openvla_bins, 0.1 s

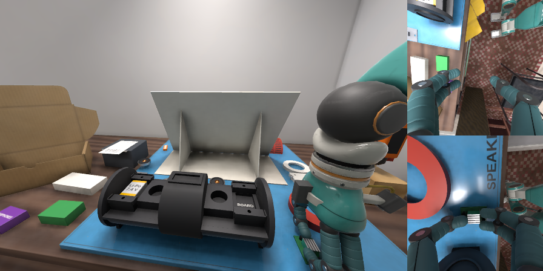R 184 196 239, 1 95 31, -14 31 -94, 18, tips 0 -20 129, 12 16 130, -12 14 130. L -297 56 137, 0 95 32, 1 32 -95, 53, tips 0 36 146, 12 -35 146, -12 -34 147. Base. Head -9 19. Camera 1082, 0 -95 -32

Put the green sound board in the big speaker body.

128 128 128 128 128 128 3 128 128 128 128 128 128 128 127 128 128 128 128 128 128 128 108 128 128 128 128 128 128 128 128 128 128 128 128 128 128
